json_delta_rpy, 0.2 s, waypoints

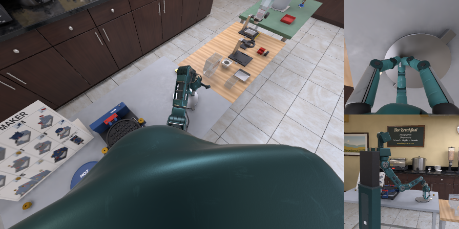R 505 -292 31, 1 -6 -100, -24 97 -6, 0, tips 0 -10 152, 5 3 151, -5 3 152. Base. Camera 89 -18 689, 41 -13 -90, -30 -95 0

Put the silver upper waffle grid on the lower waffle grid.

{"arm": {"position": {"x": -0.1, "y": -0.7, "z": 0.9}, "grip": 0.18, "thumb": {"thumb_x": 0.0, "thumb_y": 24.0, "thumb_z": -16.0}, "index": {"index_x": -25.0, "index_y": -15.0, "index_z": -21.0}, "middle": {"middle_x": 28.5, "middle_y": -16.7, "middle_z": -23.9}}}
